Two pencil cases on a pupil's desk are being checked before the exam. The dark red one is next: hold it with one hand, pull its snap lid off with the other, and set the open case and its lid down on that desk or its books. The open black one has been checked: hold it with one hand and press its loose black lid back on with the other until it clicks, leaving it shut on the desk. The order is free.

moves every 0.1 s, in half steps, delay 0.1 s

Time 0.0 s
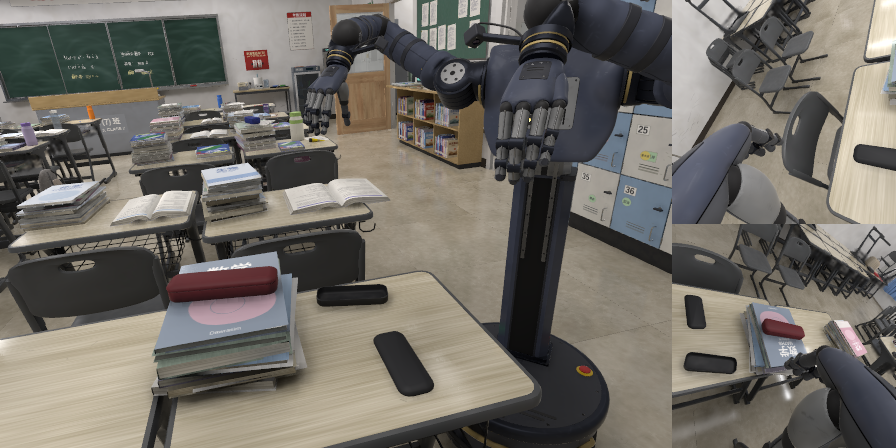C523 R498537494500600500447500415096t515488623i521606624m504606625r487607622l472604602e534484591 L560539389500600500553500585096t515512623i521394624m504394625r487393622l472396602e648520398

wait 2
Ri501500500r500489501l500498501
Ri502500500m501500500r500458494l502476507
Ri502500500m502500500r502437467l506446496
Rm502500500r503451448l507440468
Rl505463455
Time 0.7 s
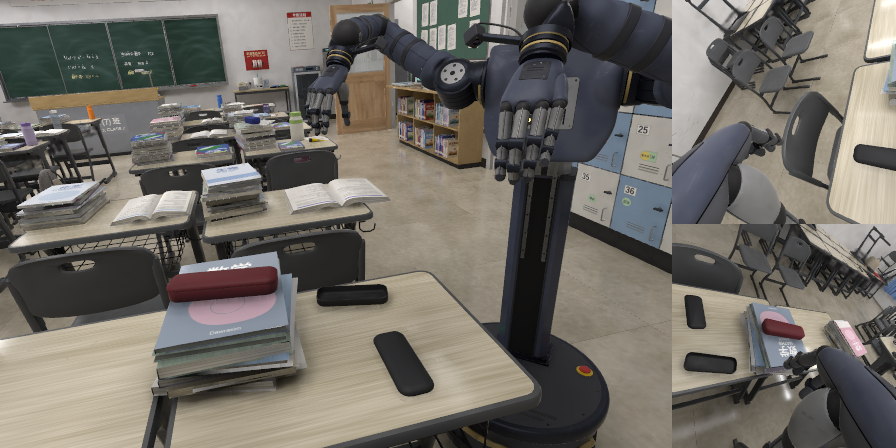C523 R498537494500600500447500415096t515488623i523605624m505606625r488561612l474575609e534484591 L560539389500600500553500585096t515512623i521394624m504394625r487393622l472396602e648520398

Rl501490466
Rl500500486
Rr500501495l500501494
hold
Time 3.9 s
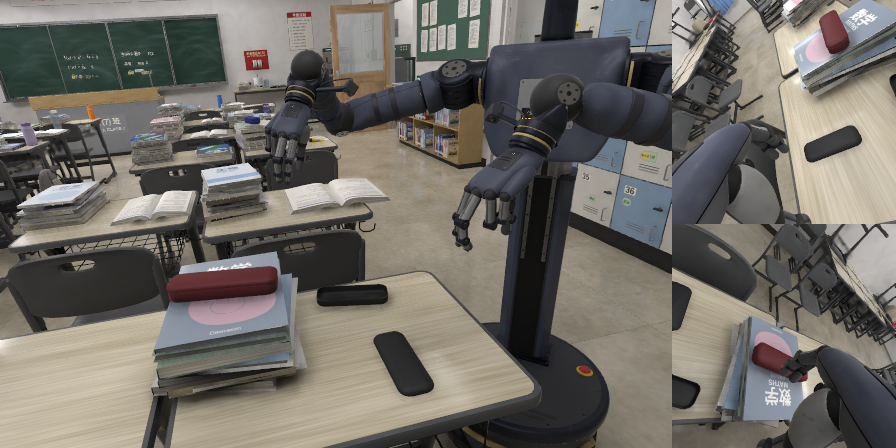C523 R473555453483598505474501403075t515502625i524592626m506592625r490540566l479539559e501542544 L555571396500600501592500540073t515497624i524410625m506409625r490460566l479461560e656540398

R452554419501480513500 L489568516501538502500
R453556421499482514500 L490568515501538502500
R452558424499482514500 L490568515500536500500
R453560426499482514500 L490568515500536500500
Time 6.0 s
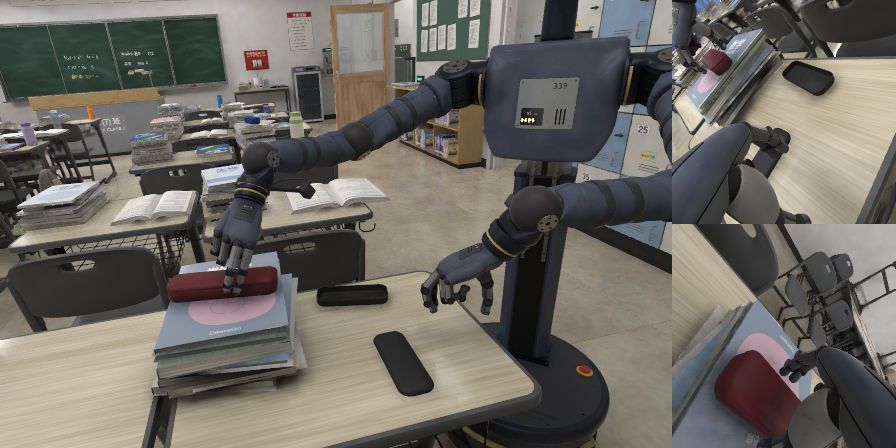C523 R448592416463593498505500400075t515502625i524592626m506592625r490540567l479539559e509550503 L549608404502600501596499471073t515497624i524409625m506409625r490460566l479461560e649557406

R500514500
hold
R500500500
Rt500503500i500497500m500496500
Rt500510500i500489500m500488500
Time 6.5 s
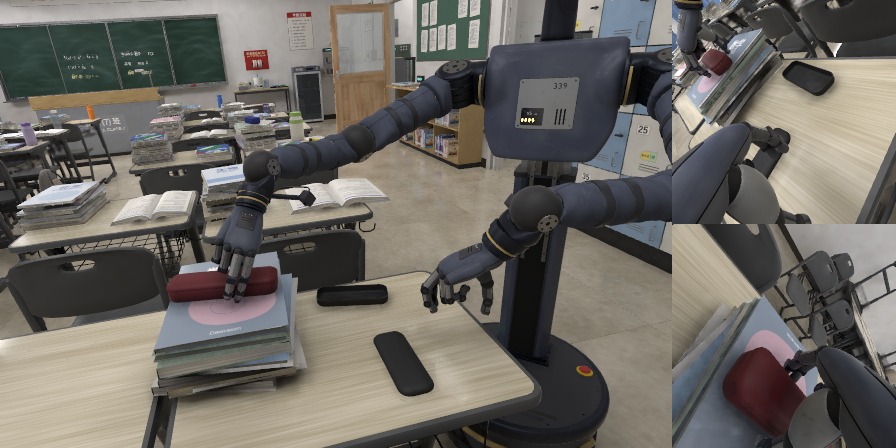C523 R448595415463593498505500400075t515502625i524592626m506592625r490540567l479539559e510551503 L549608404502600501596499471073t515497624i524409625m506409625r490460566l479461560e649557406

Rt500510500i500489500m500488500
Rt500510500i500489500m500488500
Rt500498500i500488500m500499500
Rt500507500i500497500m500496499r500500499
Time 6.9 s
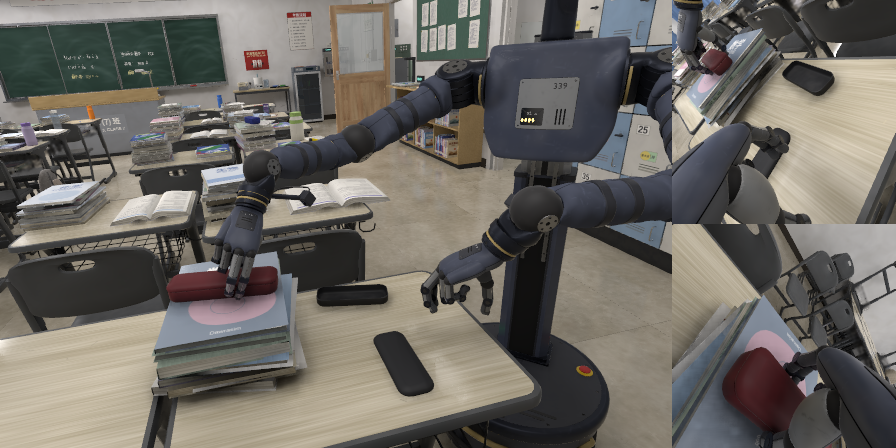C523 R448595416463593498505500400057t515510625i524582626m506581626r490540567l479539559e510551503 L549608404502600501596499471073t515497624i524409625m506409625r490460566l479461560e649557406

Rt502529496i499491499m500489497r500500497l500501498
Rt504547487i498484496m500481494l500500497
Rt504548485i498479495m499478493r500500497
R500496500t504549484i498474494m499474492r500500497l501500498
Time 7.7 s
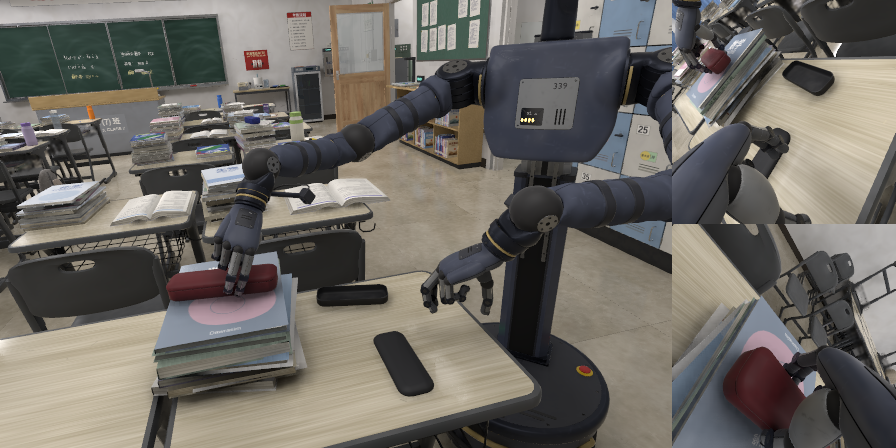C523 R448593416463593498505500400053t516512625i524580626m506580625r490540561l479540555e510550503 L549608404502600501596499471073t515497624i524409625m506409625r490460566l479461560e649557406

R502482499r500501497l500500498
hold
R500496500
Rr499501499l500501499
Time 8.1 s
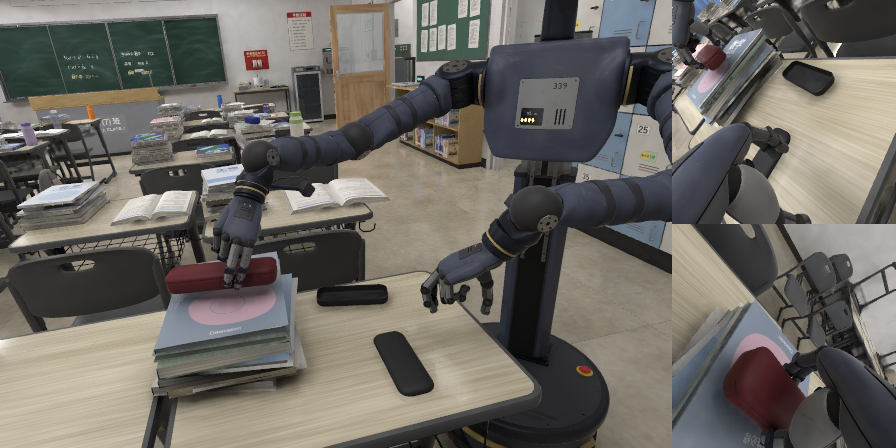C523 R448590416463593498505500400053t516512625i524580626m506580625r491541557l479540552e509549503 L549608404502600501596499471073t515497624i524409625m506409625r490460566l479461560e649557406

hold
R503496501500498500500
R511490503500494500500r500501499l500501499e494496513
R524482504500492500500
R542474508500486500500
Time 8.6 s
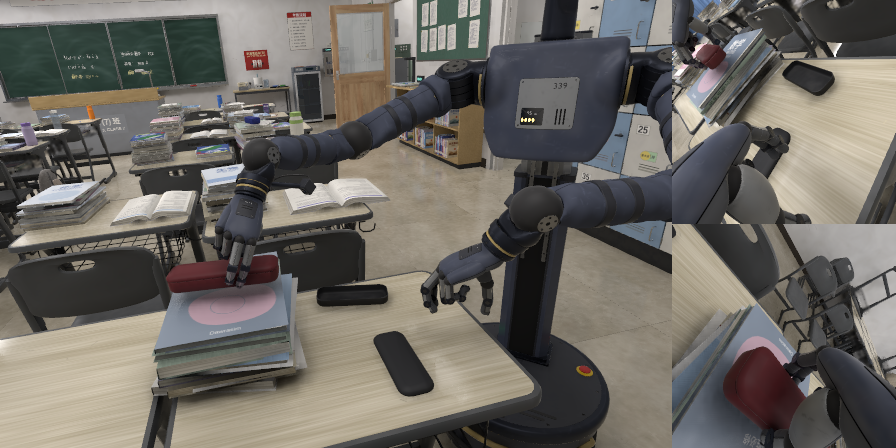C523 R449589416463593497508500400053t516512625i524580626m506580625r490542556l478541551e509549504 L549608404502600501596499471073t515497624i524409625m506409625r490460566l479461560e649557406

R563468511500478500500
R581464515500472500500
R595466518500468500500
R603476520500466500500 L504496500
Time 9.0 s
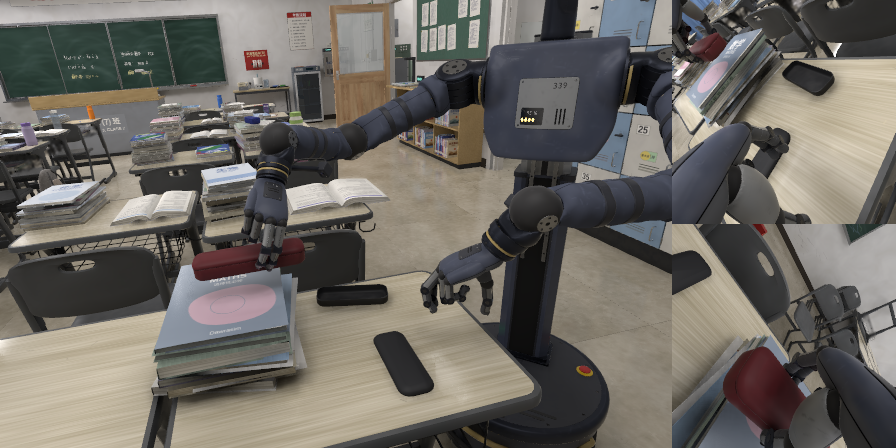C523 R464582418464593490525500403053t516512625i524580626m506580625r490542556l478542551e506552514 L549608404502600501596499471073t515497624i524409625m506409625r490460566l479461560e649557406

R607488520500466500500 L509494499
R607498520499466498500 L516490500
R606508518501466497500 L521488499
R605520519502466499500 L527486498
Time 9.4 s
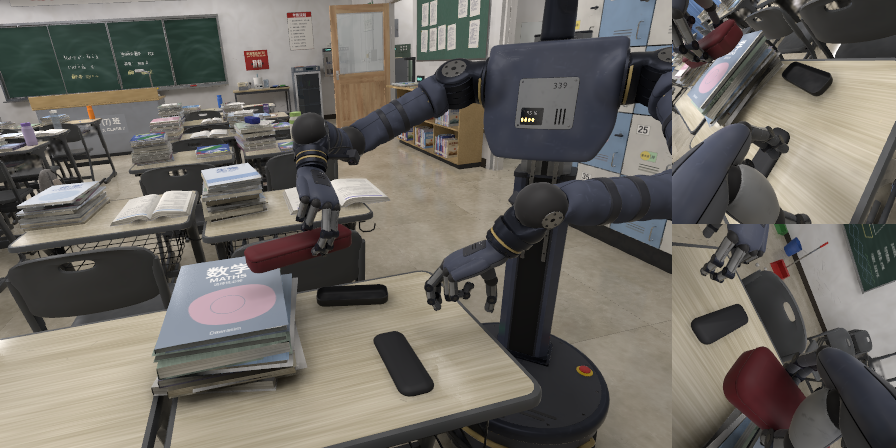C523 R487580422467592481549500413053t516512625i524580626m506580625r490542556l478542551e505555524 L551606404502600501596499471073t515497624i524409625m506409625r490460566l479461560e651557405

R604530517500464500500 L531484498e533490485
R601538517499466498500 L533486497
R598544516501466497500 L531488500
R594552516502466499500e510520513 L522492506
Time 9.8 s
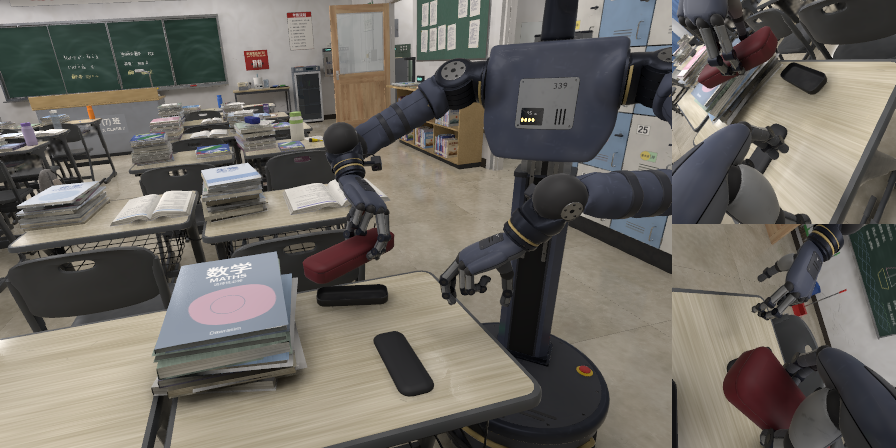C523 R510587426473593473569500428053t516512625i524580626m506580625r490542556l478542551e507560529 L558603404501600501596499471073t515497624i524409625m506409625r490460566l479461560e657555403

R591558516500466500500 L510496508
R584562515500466500500t503548484i497474494m500474492r500501500 L496502512
R581568515499466498500 L484506516
R573574512499468498500 L475508517
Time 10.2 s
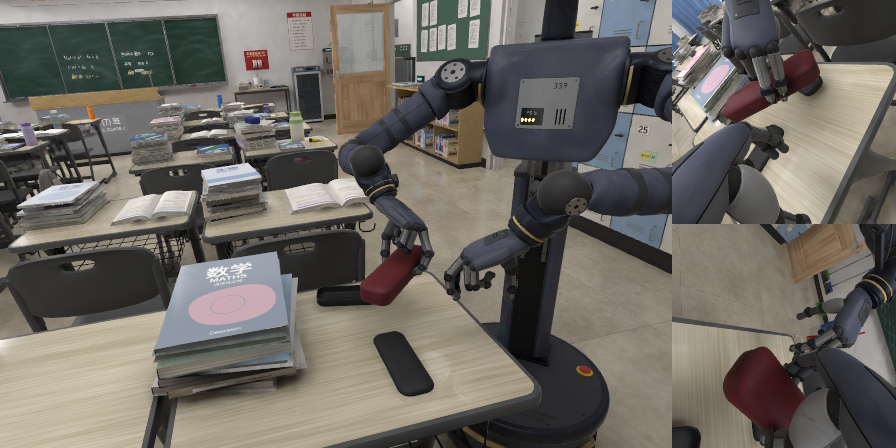C523 R529600429480593468586500448053t516512625i524580625m506580625r490543556l478542551e510565532 L559603406501600501596499471073t515497624i524409625m506409625r490460566l479461560e660556402

R565574512500470500500 L472508515
R552570509500474500500 L469510514
R538564505500480500500 L468510512
R524550504500488500500 L469510514
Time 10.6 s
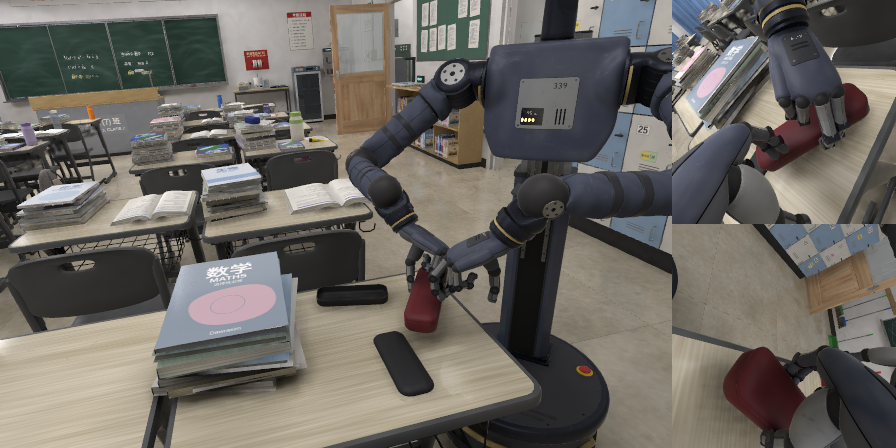C523 R542616431488593464595500467053t515512625i524580625m506580625r490543556l478542551e515572531 L552605409502600501596499471073t515497624i524409625m506409625r490460566l479461560e654556404

R511534503 L469510514
R504518502 L469512514
R501508502 L469514511
R500502500 L473516514
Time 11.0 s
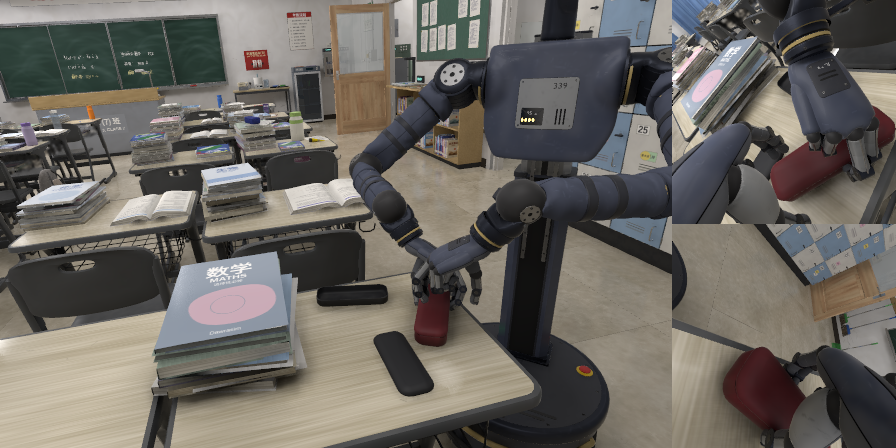C523 R545623432489593464596500471053t515512625i524580625m506580625r490543556l478542551e517575531 L545607412502600502596499471073t515497624i524409625m506409625r490460566l479461560e647557407

L475518517
L483520522
L490520522
L496516524
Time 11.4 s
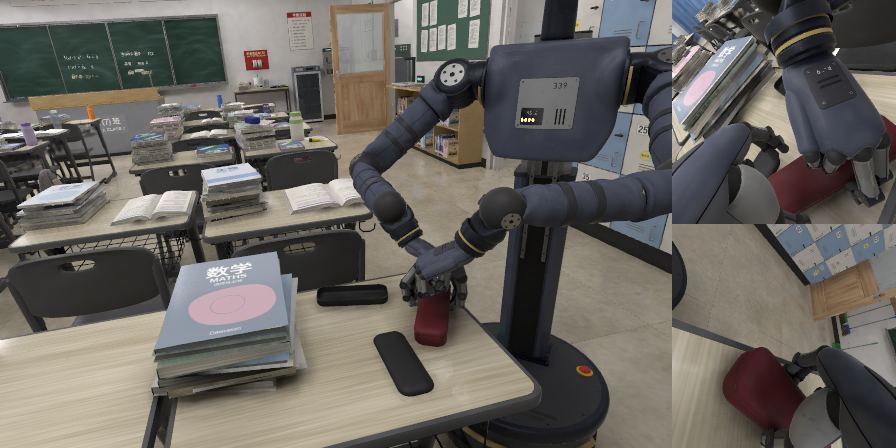C523 R545623431489593464596500471053t515512625i524580625m506580625r490543556l478542551e517575531 L541612416502600502596499471073t515497624i524409625m506409625r490460566l479461560e642559410

L501512521
L503508512
hold
L501500502
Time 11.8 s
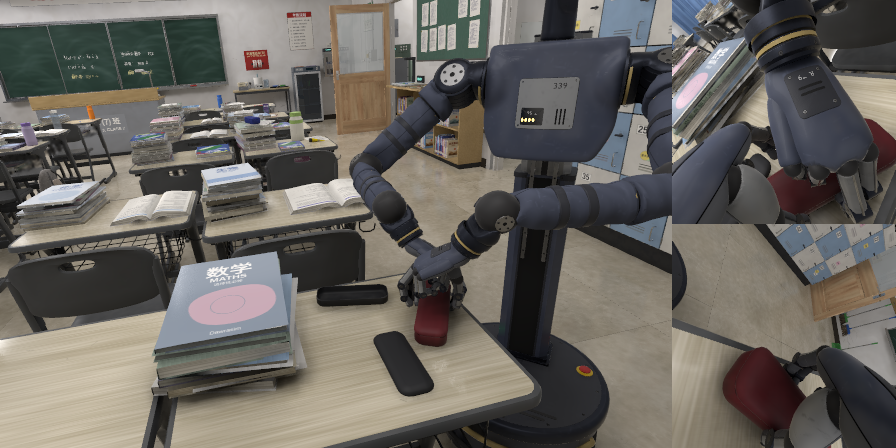C523 R545623431489593464596500471053t515512625i524580625m506580625r490543556l478542551e517575531 L541614420502600501596499471073t515497624i524409625m506409625r490460566l479461560e641561412

hold
hold
L502500499
hold
L500506500
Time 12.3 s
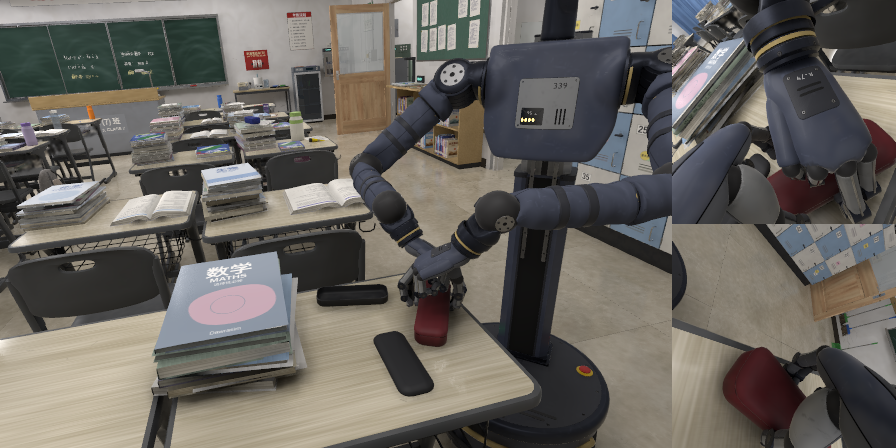C523 R545623431489593464596500471053t515512625i524580625m506580625r490543556l478542551e517575531 L541614420502600501596499471073t515497624i524409625m506409625r490460566l479461560e642561411

L500514500
L502520499
L502522499e499504503
L500520500e498502501
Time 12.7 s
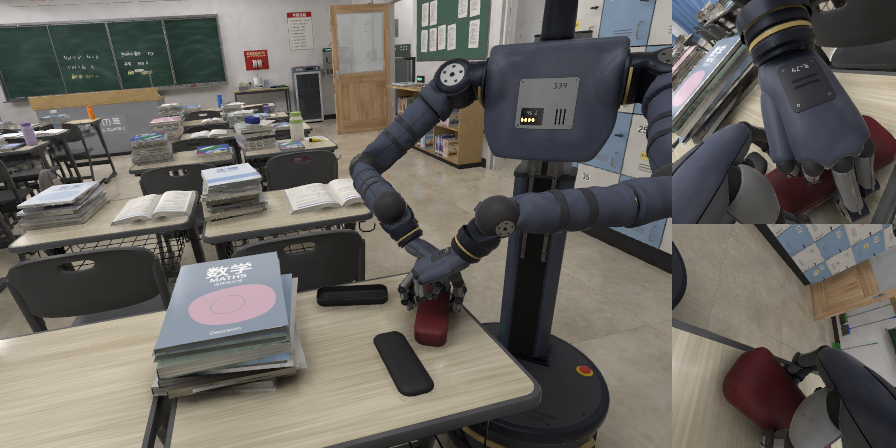C523 R545623431489593464596500471053t515512625i524580625m506580625r490543556l478542551e517575531 L541616420502600501596499471073t515497624i524409625m506409625r490460566l479461560e642562412

L500512500
hold
hold
L500500500t500496500i500504500m500504500
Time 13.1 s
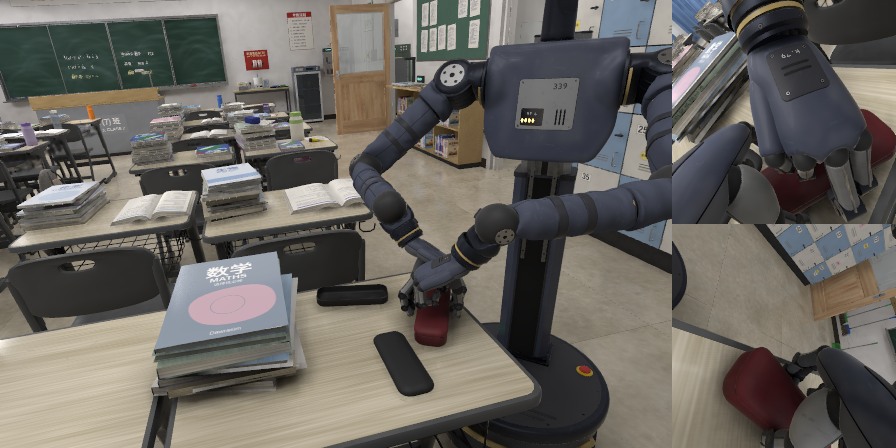C523 R545623431489593464596500471053t515512625i524580625m506580625r490543556l478542551e517575531 L541619420502600501596499471073t515497624i524409625m506409625r490460566l479461560e641562412

Lt500488500i500512500m500512500
Lt500488500m500512500
Lt500489500m500512500
Lt500494500i500502500m500502499l500500499
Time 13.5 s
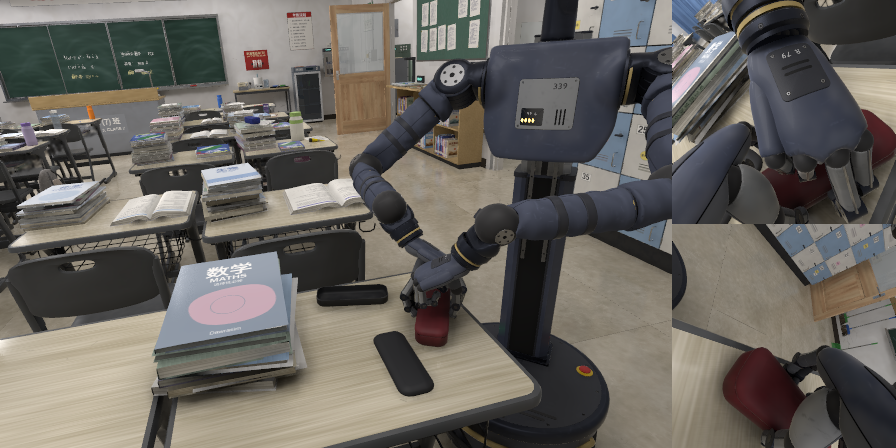C523 R545623431489593464596500471053t515512625i524580625m506581625r490543556l478542551e517575531 L541619420501600501596499471058t515490625i524417626m506418626r490460566l479461560e641562412

Lt501480498i499508499m500507498r500500498l500500498
Lt502467494i499515498m500514496r500500497l501500497
Lt502466493i499517498m500516496r500500497
Lt502465492i499519498m500518496r500500497l501499497
R500502500 L500496500i498519497r500500497
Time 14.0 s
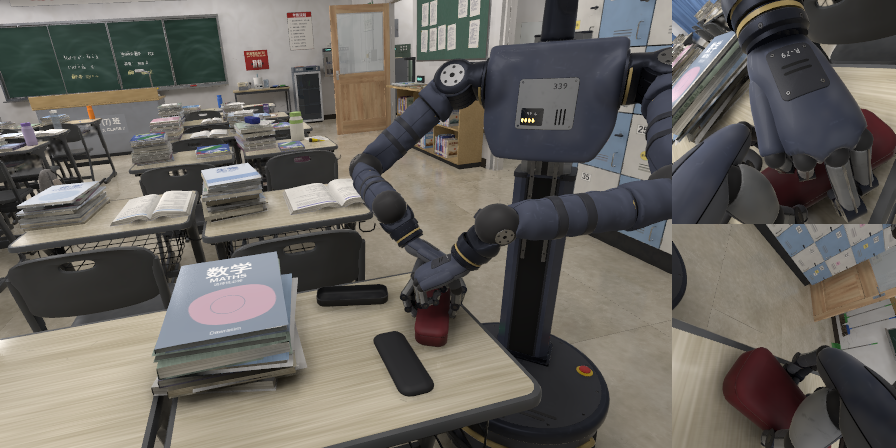C523 R545623431489593464596500471053t515512625i524580625m506580625r490543556l478542551e517575531 L541619420502600501596499471056t515488625i524417625m506417625r490460563l479461557e641562412

R500504500 L500494500r500500497l500500498
R500506500 L500492500r500500497l500500498
R500508500 L500490500
R500510500 L500490500r500499497l500499498
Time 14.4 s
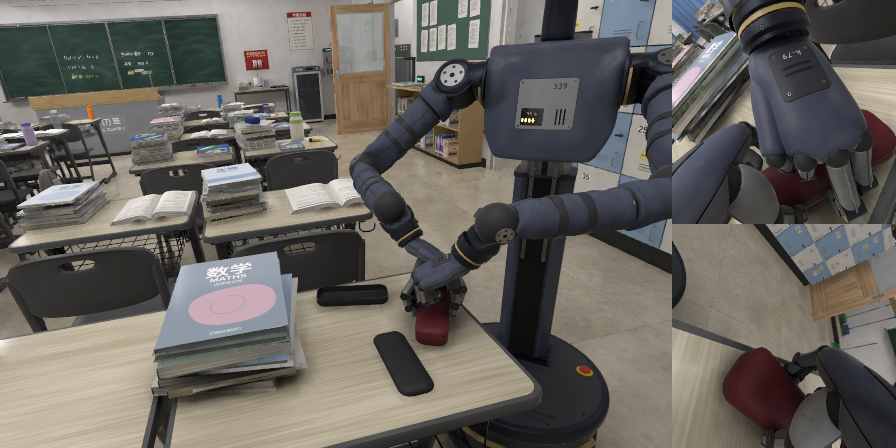C523 R545623431489592463596500471053t514512625i524580625m506581625r490543556l478542551e517575531 L541619419502600501596499471056t515488625i523417625m506417625r491460560l479460554e641562412

R500512500 L498488501
R498514501 L498488501
R498516501 L498486501r499499499l500499499
R498520501 L498486501
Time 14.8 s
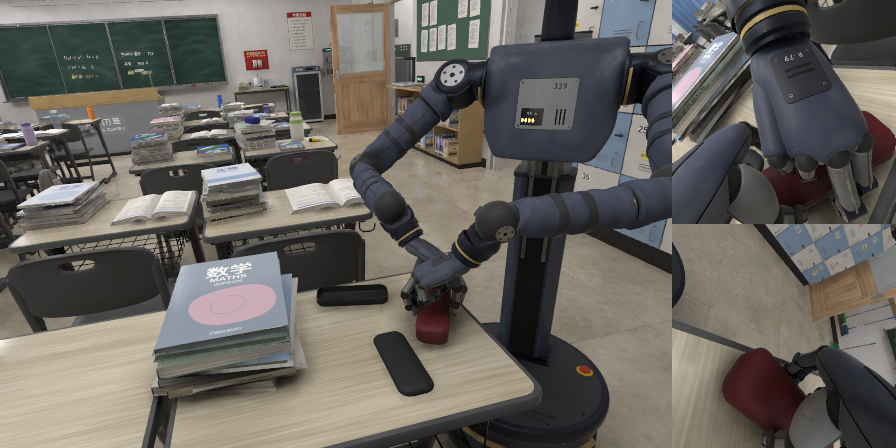C523 R545623431489592463596499471053t514512625i523580625m506580625r490543556l478542551e517575531 L541618419502600501596499472056t515488625i523417625m506417625r491460557l479459552e641562412

R500516500 L502492499
L501500497t503465491r500498499
hold
Rt506549484
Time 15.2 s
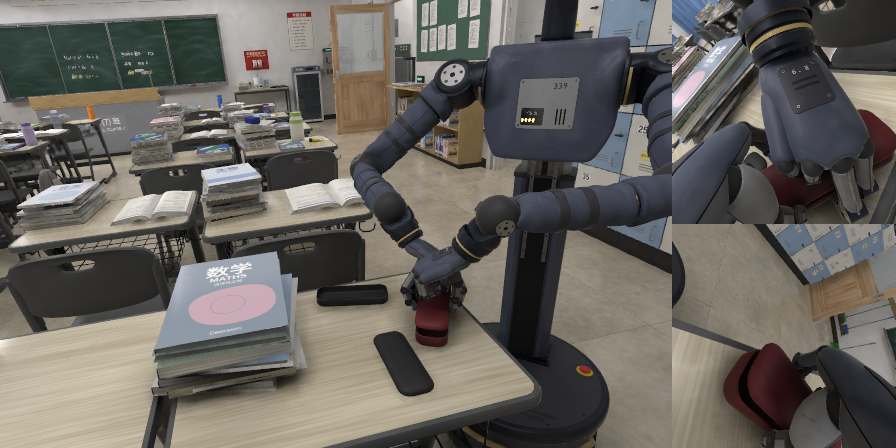C523 R545623431489592463596499470053t514512624i523580625m506580625r490543556l478542551e517576531 L541616420501600501596499471056t515488625i523417625m506417625r490458556l478459551e642561412

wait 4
L498502497
hold
L498502497
Rt507549484
hold
R500510500
R501498502 L499500498
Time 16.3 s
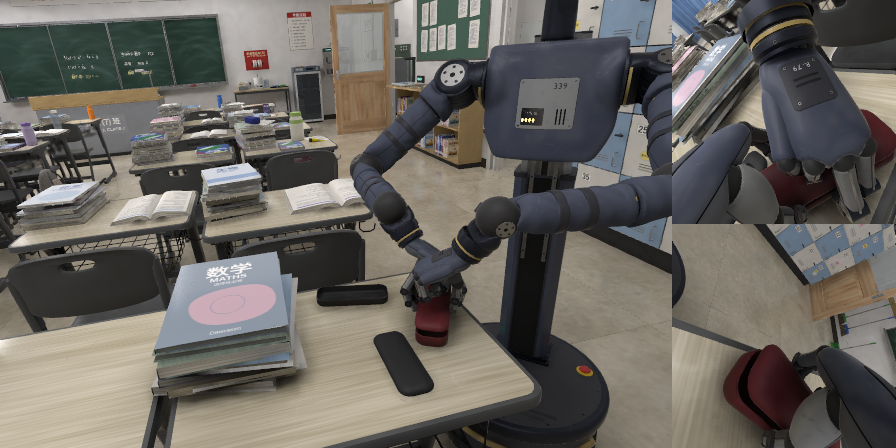C523 R545623431489592463596499470053t514512624i523580625m506580625r490543556l478542551e517576531 L541616419501600501596499471056t515488624i523417625m506417625r490457556l478459551e641561412

R501488506 L498494492
R504480514 L496484486
R507472524 L494476478
R512466535 L490468468
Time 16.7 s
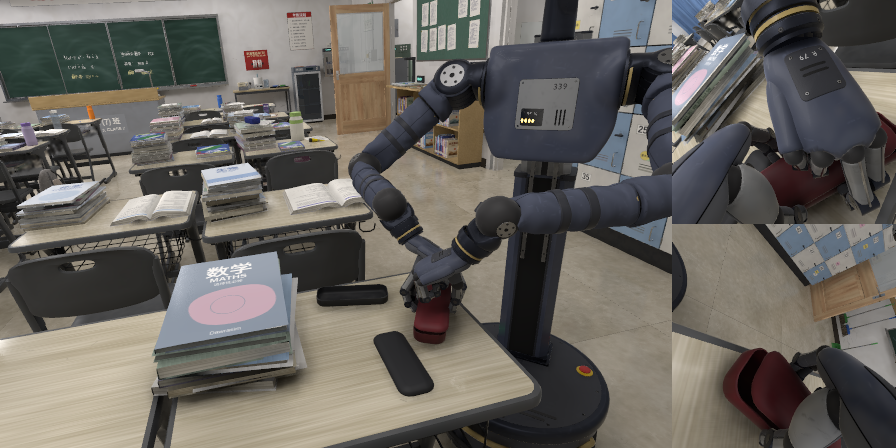C523 R545621433489593464596500471053t517511625i523580625m506580625r490543556l478542551e516575532 L540615418502600501596499471056t515488624i523417625m506417625r490457556l478459551e641560411

R510464540 L488464461
R506466541 L488466461
R492472537 L489472467
R473480533 L494480478
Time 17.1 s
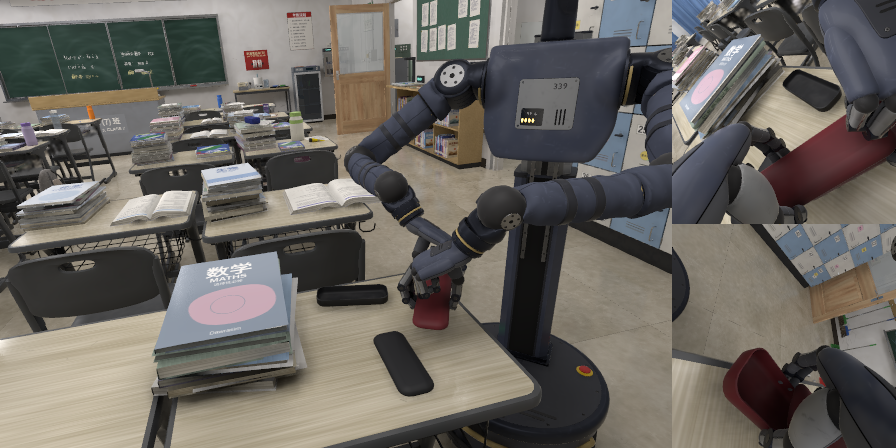C523 R547614441489593464596500471053t517511625i523580625m506580625r490543556l478542551e513571539 L538608410502600502596499471056t515488624i523417625m506417625r490457556l478459551e638556411

R450490530 L500494488
R430496528t503549483i498475495 L508512498500498500500t504465492m499518496
R418494523502502499500 L518532503500494500500
R416484515500508500500 L526550505500492500500
